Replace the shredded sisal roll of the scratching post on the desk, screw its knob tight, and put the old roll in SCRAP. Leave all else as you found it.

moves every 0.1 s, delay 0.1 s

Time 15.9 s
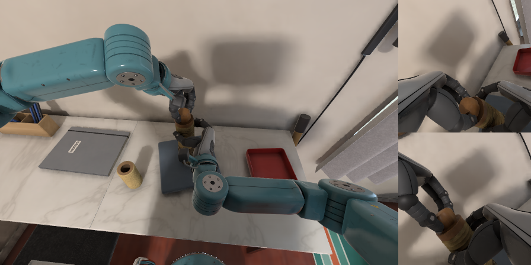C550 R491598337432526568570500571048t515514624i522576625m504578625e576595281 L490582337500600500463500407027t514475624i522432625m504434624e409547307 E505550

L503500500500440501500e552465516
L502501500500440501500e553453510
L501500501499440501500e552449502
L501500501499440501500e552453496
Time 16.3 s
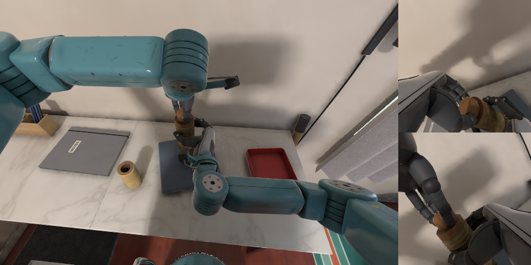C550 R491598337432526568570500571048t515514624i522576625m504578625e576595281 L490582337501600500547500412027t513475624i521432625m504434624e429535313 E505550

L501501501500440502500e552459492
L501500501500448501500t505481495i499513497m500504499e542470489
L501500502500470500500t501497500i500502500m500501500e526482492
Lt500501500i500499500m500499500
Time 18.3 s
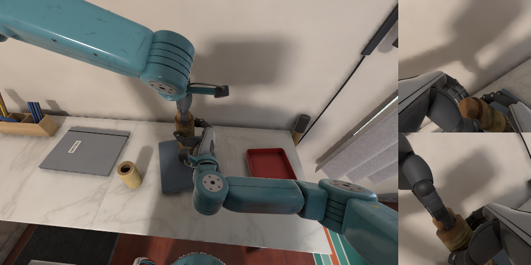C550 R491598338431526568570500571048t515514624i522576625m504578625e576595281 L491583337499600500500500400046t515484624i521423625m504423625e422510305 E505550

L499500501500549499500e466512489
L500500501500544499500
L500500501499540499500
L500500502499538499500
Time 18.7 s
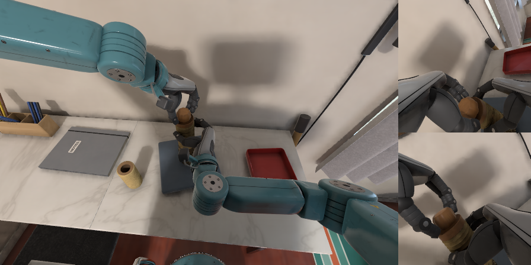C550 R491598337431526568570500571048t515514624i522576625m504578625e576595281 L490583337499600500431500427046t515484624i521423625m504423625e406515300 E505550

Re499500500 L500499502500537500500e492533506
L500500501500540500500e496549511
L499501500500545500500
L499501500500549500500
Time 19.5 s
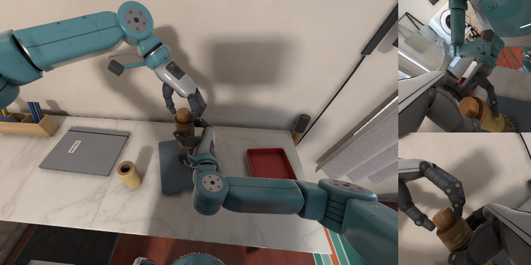C550 R491598337432526568570500571048t515514624i522576625m504578625e576595280 L490582338500600500414501550046t515484624i521423625m504423625e416539310 E505550

L501500500501561501500t500495500m500501500
Rt504540488i498474493m501483495 L500500500501558502500t501486498i500509498m501504499e560486504
L500500499501548502500t500496500i500504500m500504500e546483500
L500498500501534502500t500501500i500508500m500509500e529483496
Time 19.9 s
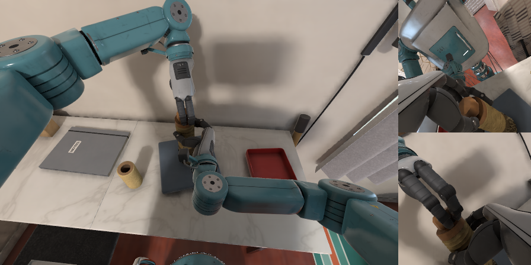C550 R491598338432526568570500571048t515514624i522576625m504578625e576595280 L490583337502600499484501599038t515479624i521427625m504425625e441538314 E505550

L500499500501518502500t499503501i500497501m500510501
L499500501501501502500t500492499i500504499m501500500
L499500501501475501500t502476494i500512496m500501498e480497501
L499500501501454501500t504464487i499522493m500506496
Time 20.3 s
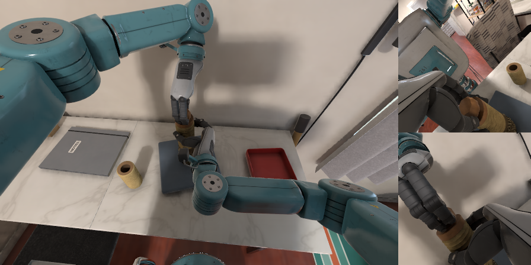C550 R491598338432526568570500571048t515514624i521576625m504578625e576595281 L490582337500600499513501599032t515479624i521429625m504433626e448534314 E505550

L499500500501444500500t504468488
L499499500500441500500t506466486i499523492m500508497e440496493
L500499500500440500500
L500499500500441500500e444489483
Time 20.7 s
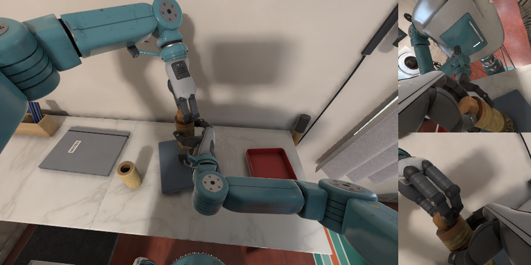C550 R491598337432526568570499571048t515514624i521576625m504578625e576595280 L490583338500600500443499582027t513474623i521431625m504432624e428533313 E505550

L500499499500441499500e451482480
L500499499500442499500
L501499499501449499500
L501499499501455499500t507468487m501507498e491462483
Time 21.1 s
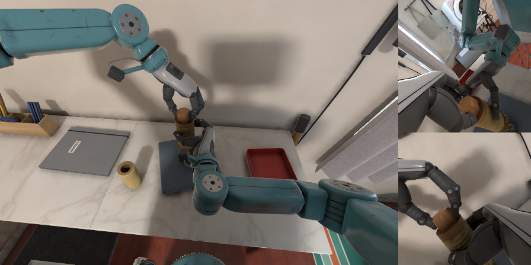C550 R491598337432526568570499571048t515514624i521576625m504578625e576595280 L490583338499600500401499510027t514473623i523431625m504433624e408526305 E505550

L501499500500460499500e504451483
L501499500500465499500t507469488m501506498
L501499500500469500500
L501499500500471501500t506470488i497522493e520470492
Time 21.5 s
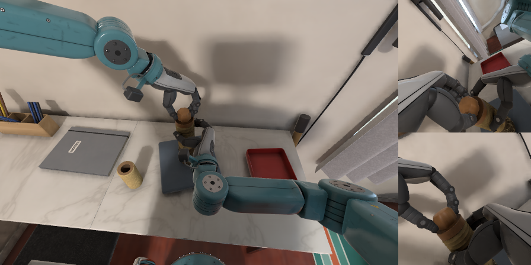C550 R491598338432526568570499571048t515514624i521576625m504578625e576595281 L490583338500600500412500452027t514474624i523431625m504433624e408508298 E505550

L501500499500469501500e511492500
L501500500501463500500e505511509
L501499501501457500500
L501499501501451500500
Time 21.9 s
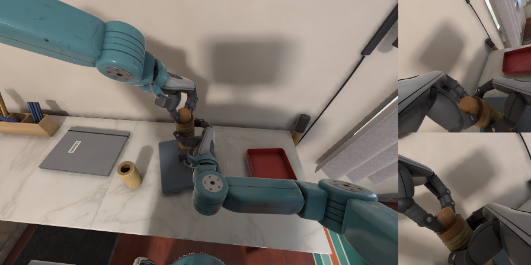C550 R491598337432526568570499571048t515515624i521576625m504578625e576595281 L490583337500600499443499418027t515474624i520430625m504433624e413503297 E505550

L502500501500446501500
L501500502500442501500
L501499502501441501500e550508514
L501499502501441501500t505469488m500504499e544522517
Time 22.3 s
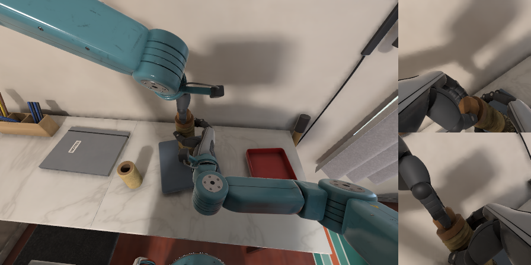C550 R491598338432526568570499571048t515515624i521576625m504578625e576595281 L490582337501600499517499401027t515474624i520431625m504433623e429502302 E505550

L500500502500441501500
L500500502500441501500e543513505
L500500502500442501500t505472491i500519494
L500499501500458501500t502487497i500509498m500502500
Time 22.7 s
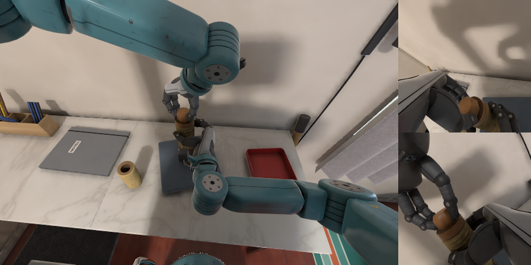C550 R491598338432526568570500571048t515515624i521576625m504578625e576595281 L490582337501600500586499448027t514475624i520431625m504433624e447509307 E505550

L499500501499481501500t501500500i500500501m501500500
L499500501t501501500i500499500m500499500
Lt501501500i500498500m500498500
Lt501501500i500498500m500498500
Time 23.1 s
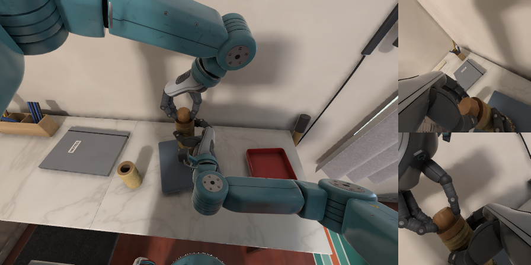C550 R491598337432526568570499571048t515515624i521576625m504578625e576595281 L490582337500600500599500484031t513477624i520430626m504432624e453512307 E505550

Lt501503500i500496500m500496500
Lt502508500i500493500m500492501
Lt502508500i500495500m500494501
Lt501504500i501497500m500495501
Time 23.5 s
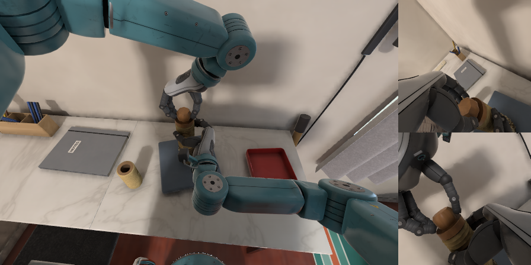C550 R491598337432526568570500571048t515515624i521576625m504578625e576595280 L490582338500600500599500483039t514481624i520426625m504428624e453512307 E505550

L500500499500507500500
L500500500500529500500t500498500e486487496
L500499501500550500500
L500499500500559500500
